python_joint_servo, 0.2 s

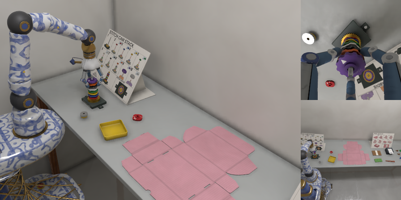R joints -4 3 -1 117 0 60 -13, 411 16 897, 0 -1 -100, 96 27 -1, 46, tips 0 -30 146, 26 15 146, -28 16 146. Torso joints 384. Base. Camera -244 -1294 1719, 52 66 -54, 79 -61 2
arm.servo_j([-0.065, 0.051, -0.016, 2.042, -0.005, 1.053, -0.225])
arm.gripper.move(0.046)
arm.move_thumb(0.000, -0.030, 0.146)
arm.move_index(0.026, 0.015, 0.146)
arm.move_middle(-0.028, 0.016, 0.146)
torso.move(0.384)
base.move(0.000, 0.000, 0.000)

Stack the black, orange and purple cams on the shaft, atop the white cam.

arm.servo_j([-0.065, 0.054, -0.015, 2.050, -0.005, 1.041, -0.226])
arm.gripper.move(0.031)
arm.move_thumb(0.000, -0.024, 0.145)
arm.move_index(0.018, 0.011, 0.144)
arm.move_middle(-0.020, 0.012, 0.143)
